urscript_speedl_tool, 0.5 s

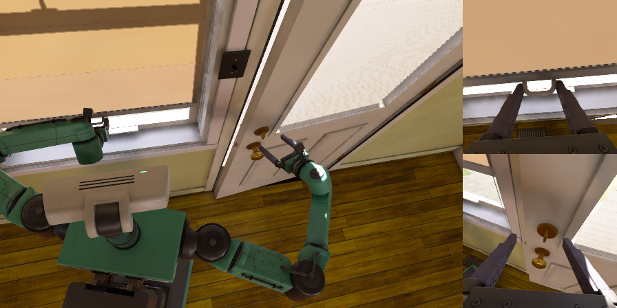R 298 1047 455, -42 56 71, 86 0 51, 80. L -287 1068 503, -15 70 70, 98 0 21, 54. Camera 2117, 14 92 36, 99 -15 0

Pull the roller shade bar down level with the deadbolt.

speedl(in_tool([0.000, 0.000, 0.000, 0.00, 0.00, 0.00]), a=5) # right
rq_move(0) # right
speedl(in_tool([-0.081, 0.001, 0.082, 0.00, 0.00, 0.00]), a=5) # left
rq_move(113) # left
